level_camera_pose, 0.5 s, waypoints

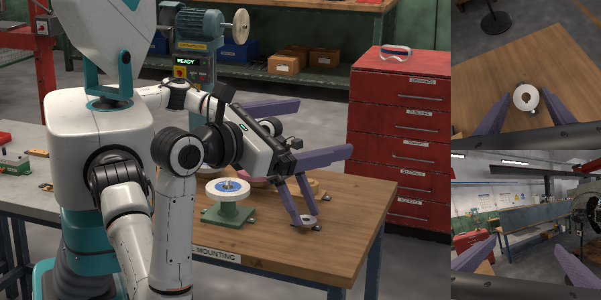R 145 360 994, 83 7 55, 51 28 -81, 128. L 213 831 1589, 38 86 -34, -66 0 -75, 69. Base. Camera 864, 0 37 93, 100 1 0
R536590498583507555551528419128 L553708647538586466434500425069 B500500500

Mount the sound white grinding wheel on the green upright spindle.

L553708647538586466434500425047
